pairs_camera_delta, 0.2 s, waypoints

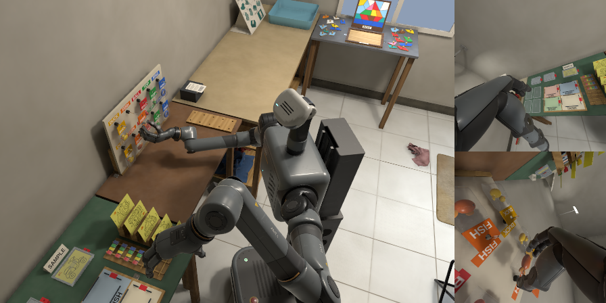R -395 -114 1627, -83 -54 -12, -35 68 -65, 53, tips 16 8 124, 26 77 125, 6 77 125, -15 71 121. L -120 248 795, -1 70 71, 99 -10 11, 96, tips 17 13 122, 29 -106 123, 6 -107 125, -18 -107 121. Base. Camera 2098, 1 -70 -71

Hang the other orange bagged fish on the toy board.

R: position x=-8 y=-2 z=+0 grip=-15 thumb thumb_x=+1 thumb_y=+9 thumb_z=+0 index index_x=-1 index_y=-6 index_z=-1 middle middle_x=+0 middle_y=-4 middle_z=-1 ring ring_x=+0 ring_y=+0 ring_z=+0 | L: position x=+0 y=+0 z=+0 | base forward=+0 left=+0 turn_left=+0.0
